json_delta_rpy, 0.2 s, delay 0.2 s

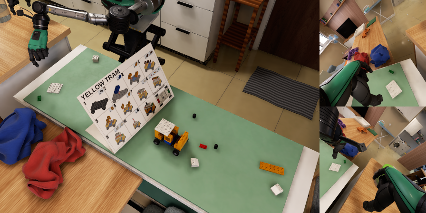R 500 -246 335, 0 0 -100, 100 2 0, 47, tips 15 4 124, 15 89 125, 6 43 74, -10 40 66, -21 39 59. L 623 -30 214, -1 1 -100, -95 -32 1, 47, tips 15 -4 124, 15 -89 124, 6 -43 75, -10 -40 66, -21 -39 60. Base. Camera 1108 917 1017, -52 -33 -78, -54 84 0

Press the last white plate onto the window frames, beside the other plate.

{"left": {"position": {"x": 0.5, "y": 0.2, "z": -47.8}, "rotation": {"roll": -0.3, "pitch": -0.2, "yaw": 1.3}}}
